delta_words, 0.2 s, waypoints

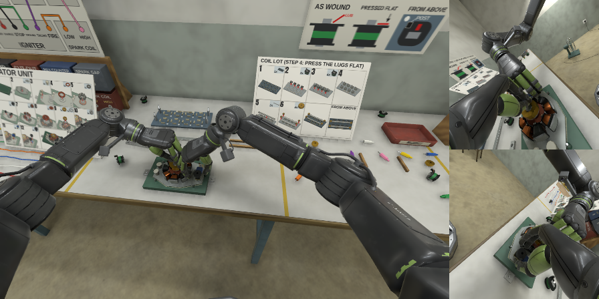R -88 511 392, -1 100 0, -100 -1 -8, 35, tips 13 22 124, 25 71 125, 5 72 125, -10 41 59, -22 41 53. L -154 492 424, 42 90 -5, -90 43 11, 0, tips 16 -47 122, 24 -50 126, 6 -48 124, -10 -43 58, -22 -41 53. Base. Head -6 46. Camera 1375, 0 72 70, 100 0 0

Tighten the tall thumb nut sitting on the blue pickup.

R down 1 tipaway 0 close 1t502500500i498500500m501499500r500499505l501497504 L down 3 tipaway 0t500498499i498504498m499502499r500501501l501500501 B500500500 E500500
